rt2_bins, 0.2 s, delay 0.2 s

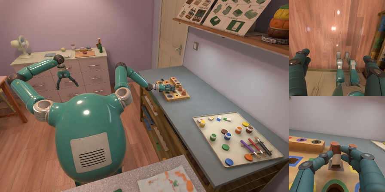R 322 -735 80, -9 -99 -12, -98 6 20, 17, tips 0 -17 145, 12 16 146, -12 17 146. L 494 163 149, 0 0 -100, 0 -100 0, 126, tips 0 75 145, 12 -74 147, -12 -74 147. Base. Camera -727 -103 796, 78 -26 -56, -31 -95 1

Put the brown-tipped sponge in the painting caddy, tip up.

0 128 128 128 128 128 128 223 128 128 128 128 128 128 128 128 128 128 128 128 128 128 128 0 128 128 128 128 128 128 128 128 128 128 128 128
